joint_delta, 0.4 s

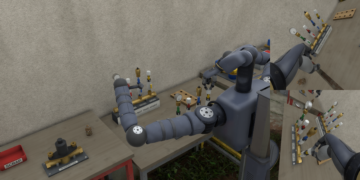R joints 92 60 -71 134 92 -68 21, 388 -119 230, 1 1 -100, 56 83 2, 0, tips 14 37 124, 16 60 125, 6 44 74, -10 40 66, -21 39 60. L joints 108 81 -89 102 102 -71 -9, 499 393 254, 0 0 -100, -86 50 0, 17, tips 15 -24 124, 15 -69 125, 6 -43 74, -10 -40 66, -21 -39 60. Torso joints 592. Base. Camera -757 1033 1173, 75 -42 -50, -53 -85 -8

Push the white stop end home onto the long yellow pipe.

R521491518487533476500504t501495501i500502500m500500500r500500499l500500499 L501499501499501498500501t500500500i500500500m500500499r500500500l500500499 B500500500
